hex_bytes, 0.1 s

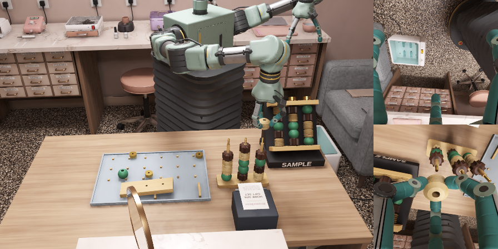R 235 613 952, 0 100 0, -96 0 27, 28, tips 0 -22 145, 19 11 145, -19 11 145. L 476 519 1477, 0 100 0, -78 0 -62, 142, tips 0 82 147, 71 -41 147, -71 -41 147. Base. Camera 859, -1 54 84, 100 2 0

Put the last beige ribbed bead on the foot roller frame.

8257F089C800800800E8A800800800800800800800800800800800800800800800000800800800800800800800800800800800800
